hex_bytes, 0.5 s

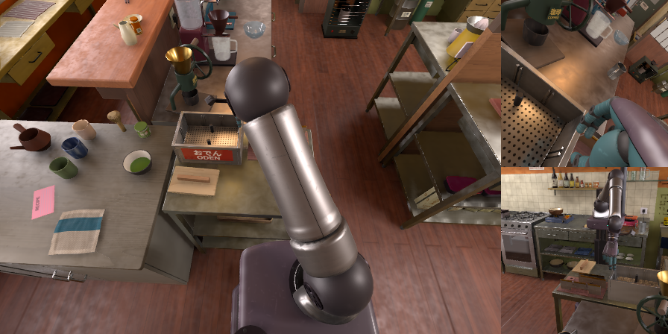R -42 694 647, 0 100 -7, -1 7 100, 27, tips 15 26 124, 23 67 125, 6 68 125, -10 40 66, -21 39 59. Camera 850, 0 85 53, 100 0 0

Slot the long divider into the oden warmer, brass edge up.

2DB9CF8DF71E821833B8E800800800800800800800800800800800800800800800
